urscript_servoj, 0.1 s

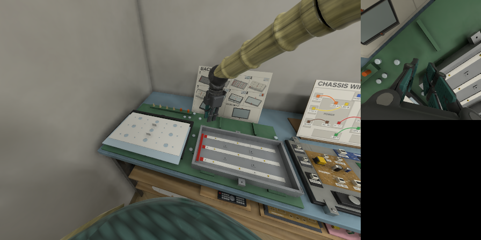R joints 143 -6 39 100 -24 -50 94, 648 151 87, -1 -1 -100, -66 -75 1, 23. Torso joints 486. Base. Head 30 42. Camera 123 41 521, 64 37 -67, 50 -87 0
servoj([2.4948, -0.1109, 0.6831, 1.7467, -0.4210, -0.8731, 1.6365])
rq_move(204)
set_torso([0.486])
set_base([0.000, 0.000, 0.0000])
set_head([0.5210, 0.7331])

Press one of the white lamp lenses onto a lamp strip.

servoj([2.4336, -0.1292, 0.7272, 1.6572, -0.4592, -0.9215, 1.5195])
set_torso([0.487])
set_base([0.000, 0.000, 0.0001])
